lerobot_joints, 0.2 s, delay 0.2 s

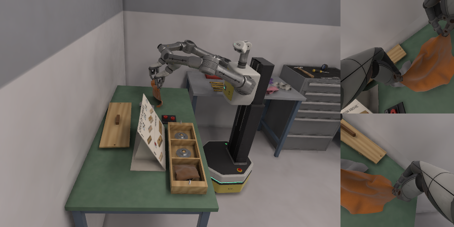R joints 98 55 -82 80 -101 66 -131, 738 -146 194, 1 0 -100, 100 3 1, 0, tips 18 44 132, 18 58 133, 7 48 68, -11 46 60. L joints 113 45 -98 83 -94 61 -116, 700 36 196, 1 0 -100, -100 3 -1, 0, tips 17 -43 135, 17 -58 136, 7 -48 68, -11 -47 60. Torso joints 608. Base. Camera 814 1566 866, -12 -85 -51, -99 10 7
{"right_j1.pos": 98.2, "right_j2.pos": 55.1, "right_j3.pos": -81.8, "right_j4.pos": 80.3, "right_j5.pos": -101.0, "right_j6.pos": 65.7, "right_j7.pos": -130.9, "right_grip.pos": 0, "right_thumb_x.pos": 17.7, "right_thumb_y.pos": 44.1, "right_thumb_z.pos": 132.3, "right_index_x.pos": 18.3, "right_index_y.pos": 58.5, "right_index_z.pos": 133.5, "right_middle_x.pos": 6.9, "right_middle_y.pos": 48.2, "right_middle_z.pos": 68.3, "right_ring_x.pos": -10.7, "right_ring_y.pos": 46.3, "right_ring_z.pos": 60.2, "left_j1.pos": 112.7, "left_j2.pos": 44.6, "left_j3.pos": -98.3, "left_j4.pos": 82.8, "left_j5.pos": -94.4, "left_j6.pos": 60.8, "left_j7.pos": -115.6, "left_grip.pos": 0, "left_thumb_x.pos": 17.2, "left_thumb_y.pos": -42.8, "left_thumb_z.pos": 135.3, "left_index_x.pos": 17.5, "left_index_y.pos": -58.2, "left_index_z.pos": 136.4, "left_middle_x.pos": 6.9, "left_middle_y.pos": -48.2, "left_middle_z.pos": 67.8, "left_ring_x.pos": -10.7, "left_ring_y.pos": -47.1, "left_ring_z.pos": 60.0, "t1.pos": 607.7, "forward.pos": 0.0, "left.pos": 0.0, "turn_left.pos": 0.0}

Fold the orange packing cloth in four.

{"right_j1.pos": 102.2, "right_j2.pos": 54.0, "right_j3.pos": -81.6, "right_j4.pos": 83.4, "right_j5.pos": -100.7, "right_j6.pos": 71.2, "right_j7.pos": -124.6, "right_grip.pos": 0, "right_thumb_x.pos": 19.6, "right_thumb_y.pos": 65.9, "right_thumb_z.pos": 122.2, "right_index_x.pos": 21.9, "right_index_y.pos": 37.9, "right_index_z.pos": 123.7, "right_middle_x.pos": 6.9, "right_middle_y.pos": 47.7, "right_middle_z.pos": 68.6, "right_ring_x.pos": -10.7, "right_ring_y.pos": 46.3, "right_ring_z.pos": 60.1, "left_j1.pos": 113.2, "left_j2.pos": 49.6, "left_j3.pos": -97.0, "left_j4.pos": 83.7, "left_j5.pos": -91.7, "left_j6.pos": 61.6, "left_j7.pos": -121.8, "left_grip.pos": 0, "left_thumb_x.pos": 20.9, "left_thumb_y.pos": -74.4, "left_thumb_z.pos": 120.6, "left_index_x.pos": 24.3, "left_index_y.pos": -25.1, "left_index_z.pos": 120.6, "left_middle_x.pos": 6.9, "left_middle_y.pos": -48.2, "left_middle_z.pos": 67.6, "left_ring_x.pos": -10.6, "left_ring_y.pos": -47.2, "left_ring_z.pos": 60.0, "t1.pos": 607.7, "forward.pos": 0.0, "left.pos": -0.1, "turn_left.pos": 0.0}
